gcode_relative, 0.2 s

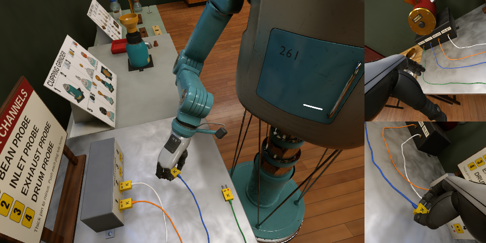R 425 -163 82, 0 -8 -100, 100 -1 0, 19, tips 16 28 124, 21 62 126, 4 62 125. L 428 221 246, 0 0 -100, -100 0 0, 96, tips 15 12 123, 21 -106 124, 4 -106 125. Base. Camera 595 96 600, -46 -53 -72, -69 72 -9

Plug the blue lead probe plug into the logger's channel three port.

T1 G91 G1 X9.8 Y-25.4 Z0.4 A0.0 B0.1 C14.4 S4.3
